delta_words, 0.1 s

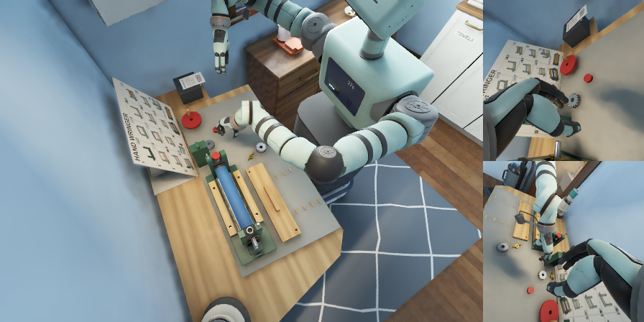R -91 548 651, 0 100 -2, -22 -1 -97, 35, tips 13 15 104, 18 63 106, 3 63 105. L -93 746 499, -5 99 -10, 88 0 -48, 38, tips 13 -14 105, 18 -65 106, 3 -64 105. Base. Camera 875, -5 89 45, 100 6 0

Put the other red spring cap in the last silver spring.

R left 21 down 8 away 44 tipaway 1 cw 8 open 1t500500500i500500500m500500500 L left 27 down 20 away 38 tipnear 1 cw 2 tipleft 1t500500500i500500500m500500500 B500500500
